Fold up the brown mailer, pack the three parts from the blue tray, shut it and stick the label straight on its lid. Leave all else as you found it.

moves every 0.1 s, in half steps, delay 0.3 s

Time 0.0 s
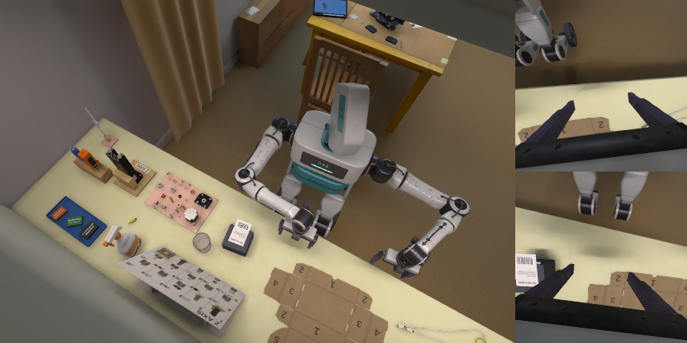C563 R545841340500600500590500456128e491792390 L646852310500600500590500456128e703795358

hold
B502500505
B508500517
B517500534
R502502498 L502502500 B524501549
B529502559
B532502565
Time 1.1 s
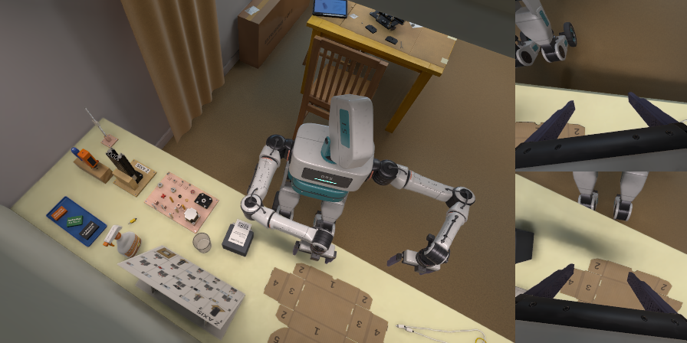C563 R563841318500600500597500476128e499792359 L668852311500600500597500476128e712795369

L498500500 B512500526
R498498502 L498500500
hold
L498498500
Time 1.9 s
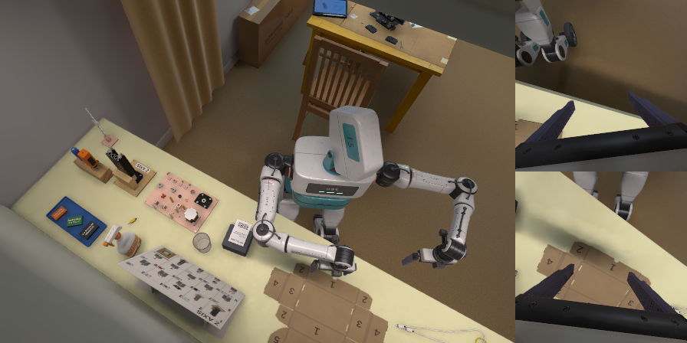C563 R578841306500600500600500492128e510792332 L683852315500600500600500492128e718795380

R480514507500506500460e474494505 L475510477500506500460
R459530514500512500460e452496510 L450518454500512500460
R439544521500516500500e433510517 L424524432500516500460
R427554526502520500500 L408530417500520500460
R421556528502522500460 L401534411500522500460
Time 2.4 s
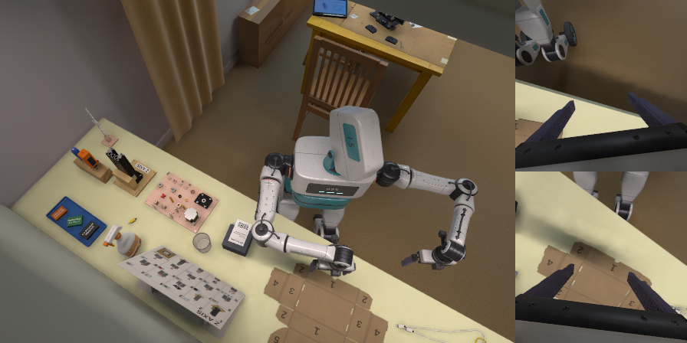C563 R577842306500600500599500490128e508791332 L681853313500600500599500490117e717796377

R421558528500522500460 L401536411498524500460
R423556528500522500460 L403534411498522500462
R425554528502522500460 L405532413498520500500e409510412
R435546523502518502467 L418528424498518500500e419508434
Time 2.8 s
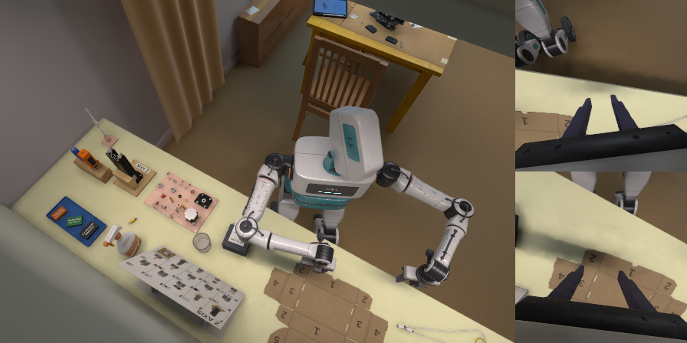C563 R562853311500600500597500476074e491796337 L662859295500600501597500476038e707799355

R451542517500514502500 L437526441496516500500e434510453
R476556509 L462548470e463520478
R500568500500502500500 L484568493e488524495
R508560496 L496562500e498524502
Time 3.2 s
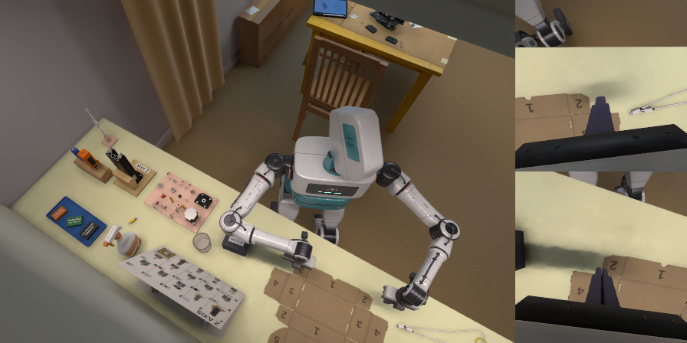C563 R545865317500600500592500460000e476802346 L642866277500600501592500461000e688802335

R506542496 L496542502
R502520498500500500500 L498518502
L500506502500500500500
R500508500
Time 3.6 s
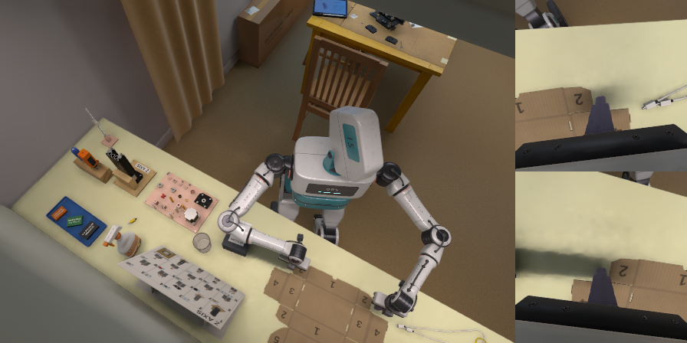C563 R543878317500600500591500457000e475808348 L637878273500600500590500457000e682806332

hold
R502506500 L498506502
R512504495 L490502506
R520502493 L481500515
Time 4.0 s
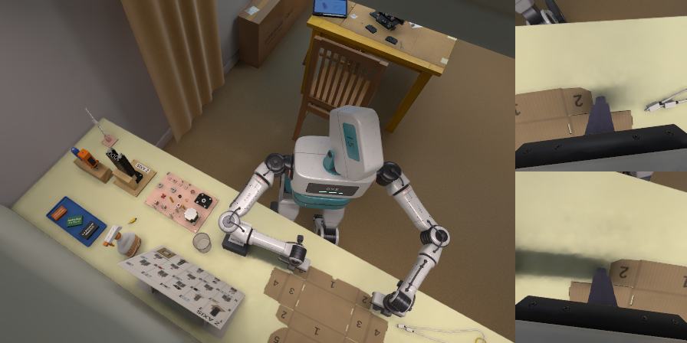C563 R543880317500600500591500458000e475808348 L637880273500600500590500457000e682807332

R516502501500498498500 L481500525500498500500
R503502514500496498500 L492500536500494500500
R490502535500492498500 L489500565502492502500
R479502551500486498500 L485500593502490504500
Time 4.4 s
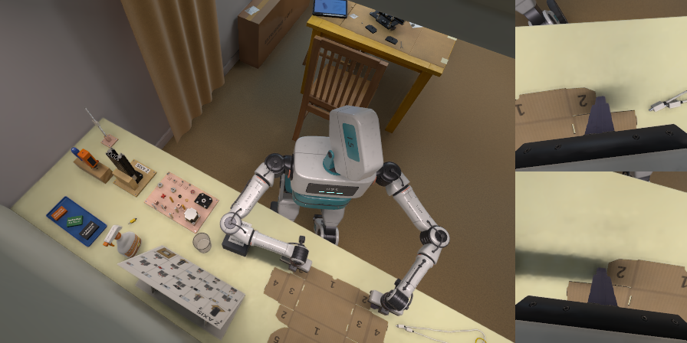C563 R545880317499600500591501458000e477809347 L634880275501600500591499458000e682808332

R473502563500482500500 L482500617502486504500
R470500572500482500500 L479500631502482502500e550498540
R470502574502480498500 L477500637504482502500e540496534
R472502572502480498500 L477500637504482504500
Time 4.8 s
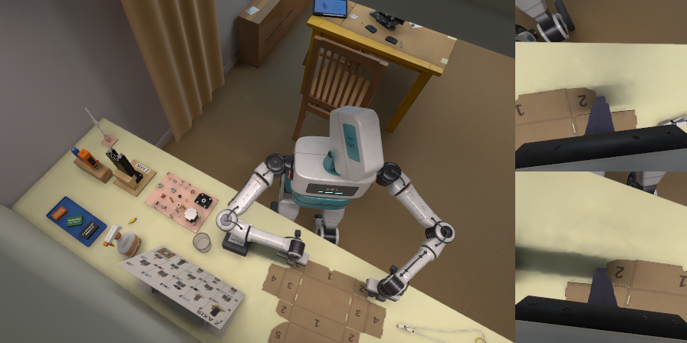C563 R541880324500600500593500464000e472808350 L633880290501600499594499465000e689808337

R475500565502482500500 L478500623504484504500
R481500555502484500500 L479500605504486504500
R488500537500488498500 L484500575504490504500
R493500524500492498500 L488500549504494504500
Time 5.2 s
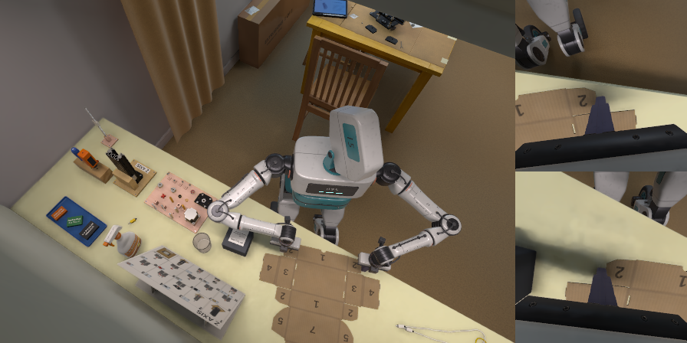C563 R534880340499600499597500477000e463808360 L629880318501600498598498478000e698808345

R489498515 L501498522
R482492505 L512492501
R479476483 L515474477
R482462459 L506462456
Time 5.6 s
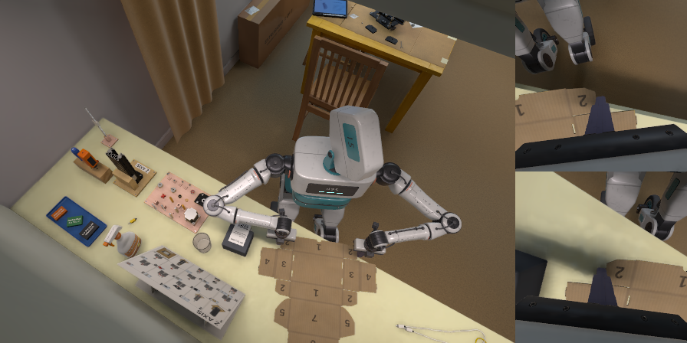C563 R530880347499600499599500485000e458807366 L627880332500600499599499485000e700810348

R480466425 L496468424
R477478397 L487478395e462490458
R478490379 L482488377e449488448
R479496371500500500500 L479496371
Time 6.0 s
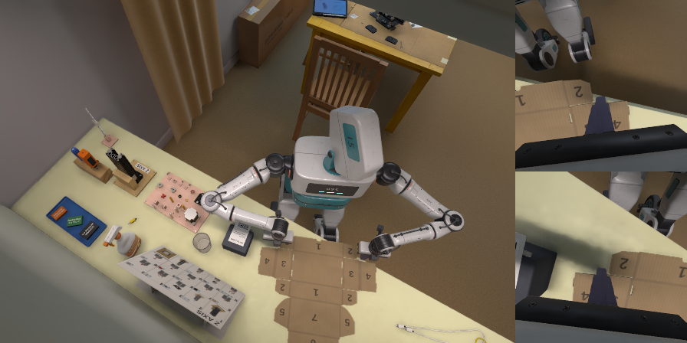C563 R526874341500600499599500485000e456804369 L629874325499600500599501485000e702807349

R480500379 L480502379
R483508395e534498458 L481508395
R490520422e530502466 L484520423
R497530450e523510477 L487532451
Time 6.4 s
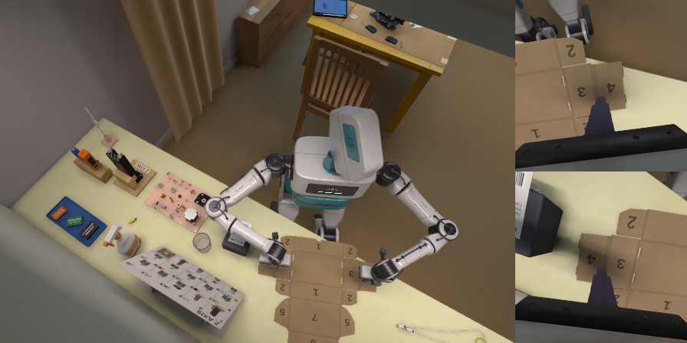C563 R522872314500600501599500485000e461803361 L626872298499600501599501485000e691806339

R501536476e513512487 L493538476
R502534492 L496536494
R502522500 L498520500
hold
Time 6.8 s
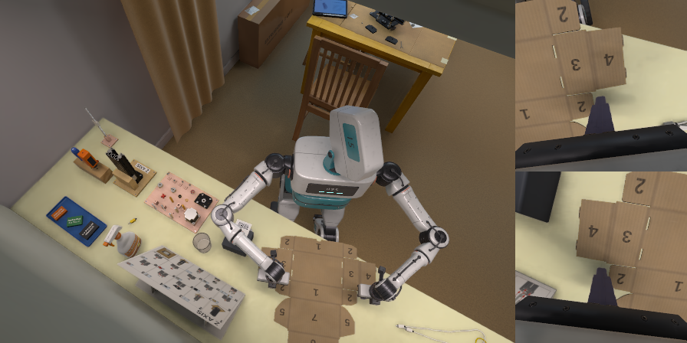C563 R520877299500600501599500485000e468804353 L622877284499600501599501485000e681807332

L500504500
hold
R504504500 L498504500
R516504497 L486502503
R530500492 L474500505500498500500
R526488495 L476488505
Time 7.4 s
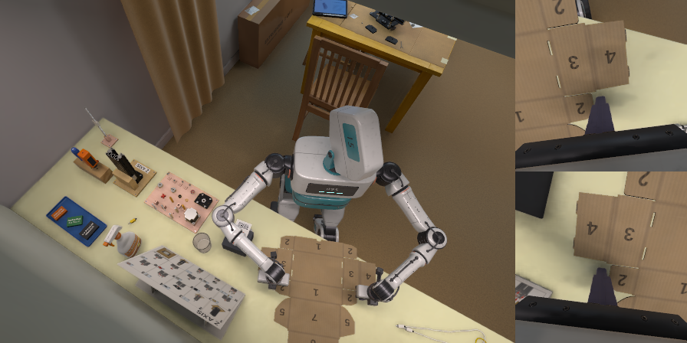C563 R520880299500600500599500485000e469805353 L622880283500600500599500485000e680809331

R516472497 L484470503
R526454497 L474452505
R534448496 L468448506
R530466496 L472466505
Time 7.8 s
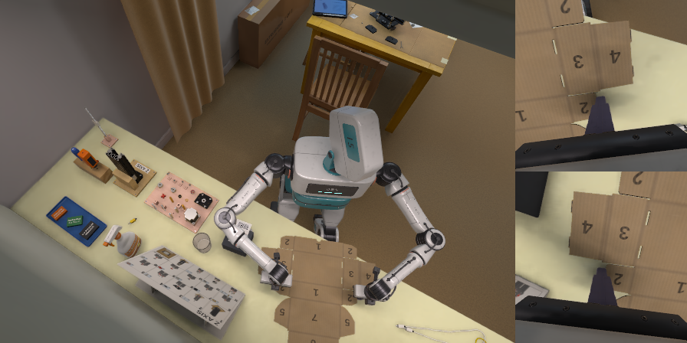C563 R523879298499600500599501485000e471805351 L620879284501600500599499486000e678809330

R520490499500498496500 L482490503
hold
hold
R490512503497498490500 L512512497500502508500
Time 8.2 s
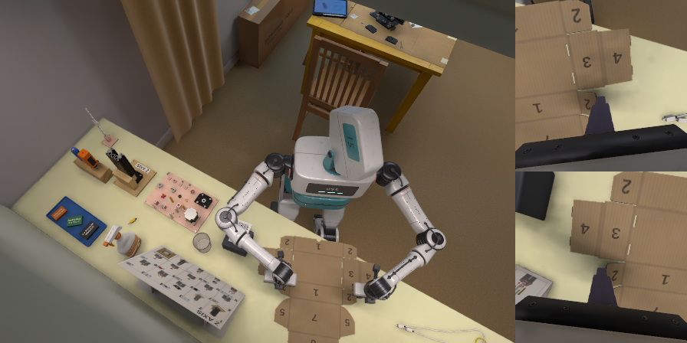C563 R526870297498600500599502485000e473801349 L616870284501600500599499486000e676805329

R472522505497498484500 L530522494503502514500
R474542505497500482500 L526542497503500520500e541520526
R492552502497500478500 L508552500503498522500e533524524
R512536499497500478500 L490536503503500520500
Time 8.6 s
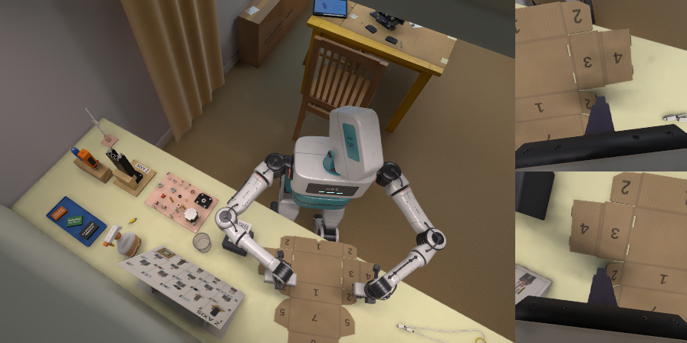C563 R526870297501600499599499485000e471802350 L617870284499600500599501485000e678806330

R524504497497500482500 L474504503503500518500
R534472494497500486500 L468472504503500514500
R546456494497500488500 L454456508503500512500
R564456491 L436456511500500508500
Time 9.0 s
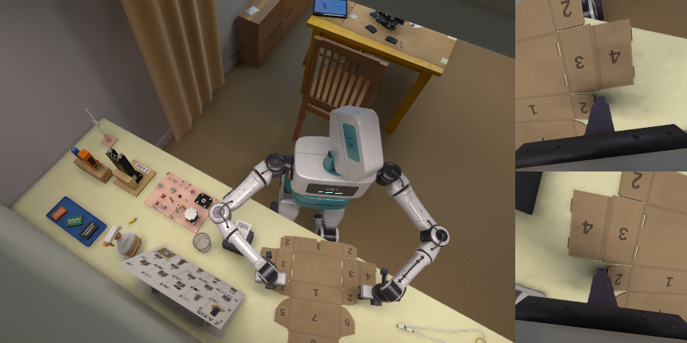C563 R524879298516599498598484486000e465807357 L619879284484599502598516486000e684811334

R579468488 L421468514
R579486486 L423486512500500498500
R579508486500500502500 L419506512
R574536488500500504500 L424534512500500496500e445508479
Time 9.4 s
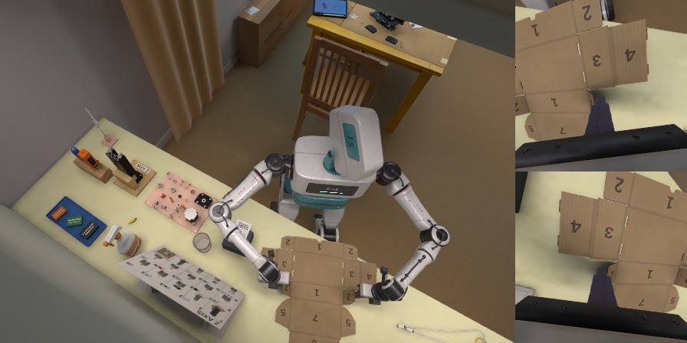C563 R532871297524597496596476486000e466806355 L611871285476597504596524486000e683810333

R562552491500500504500 L440552509498500496500
R536536494500500502500 L466536506
R510506499 L488506503
R504458500498500498500 L496458502500500502500
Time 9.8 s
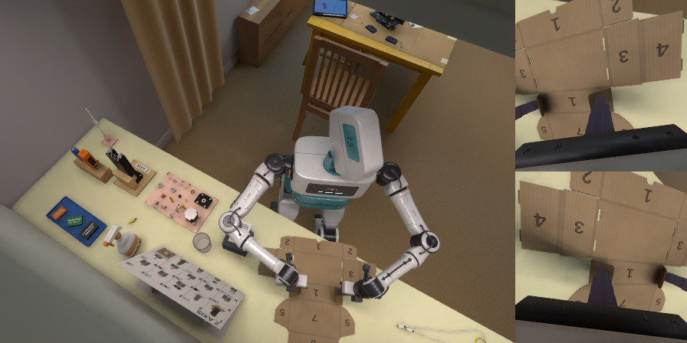C563 R549873294521598497597478486000e478807346 L594873288479598504597522486000e671810327

R508426508500504496500 L494426502502500504540
R528432549504518500500 L494440506502500500540
R544460588508536506500 L491476514504502492540
R539486598510554509500 L475502529509502488540
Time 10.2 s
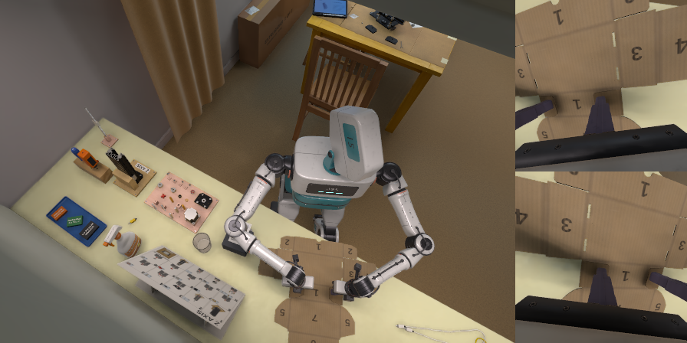C563 R554874293521598497597479486000e481807343 L589874288479598503597521486000e667811326

R523500591512568509500e508484494 L460518542517502485540
R514506587514572509500e508490494 L450524551519502485524
R512506587514572509500 L448524551519502483500
R515508589510574507500 L448520551519502485500
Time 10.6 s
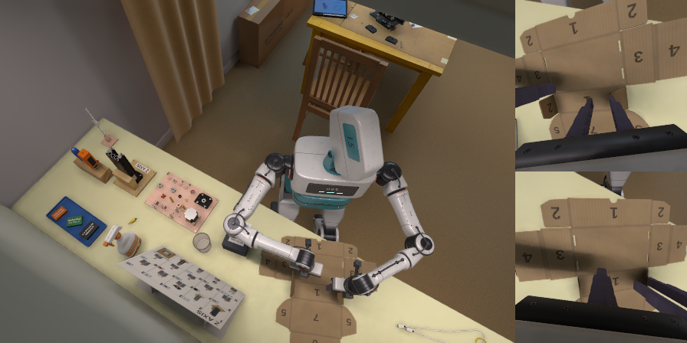C563 R561864309517598496590483461000e481803343 L586866292483598507597518486046e663807324

R513512589508574508500 L448520551519502485500
R513516591506574508500 L450520549519502485500
R513516593506574506500 L454522546517502485500e418506510
R515516595506574506500 L471526529510502492500e450506509
